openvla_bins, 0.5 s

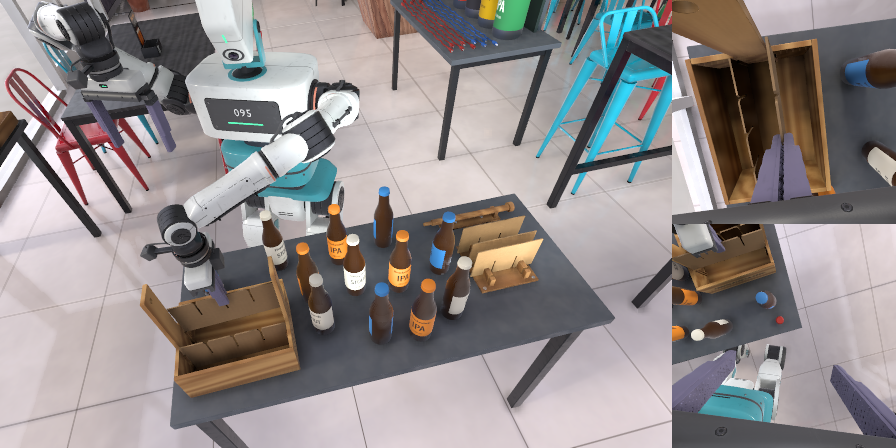R -445 -188 883, 7 68 73, -97 -11 20, 128. L -267 175 898, 11 67 73, -23 -70 67, 2. Base. Camera 936, -7 -68 -73

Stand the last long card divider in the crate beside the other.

128 128 128 128 128 128 255 129 133 134 128 128 128 0 128 128 128
